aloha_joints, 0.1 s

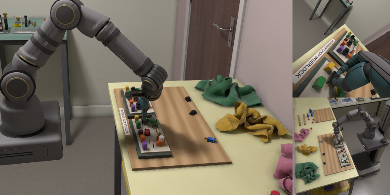R joints 2 30 -16 102 49 67 -127, 459 -5 57, 0 0 -100, 13 99 0, 3, tips 13 27 104, 14 49 105, 6 38 53. Torso joints 508. Base. Camera 169 -1134 676, 23 88 -43, 97 -23 4
[0.041, 0.522, -0.281, 1.775, 0.862, 1.172, -2.218, 0.04, 0.013, 0.027, 0.104, 0.014, 0.049, 0.105, 0.006, 0.038, 0.053, 0.508, 0.000, 0.000, 0.000]

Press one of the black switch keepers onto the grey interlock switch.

[0.040, 0.524, -0.281, 1.777, 0.862, 1.168, -2.220, 0.07, 0.013, 0.026, 0.104, 0.013, 0.051, 0.105, 0.006, 0.037, 0.053, 0.508, 0.000, 0.000, 0.000]
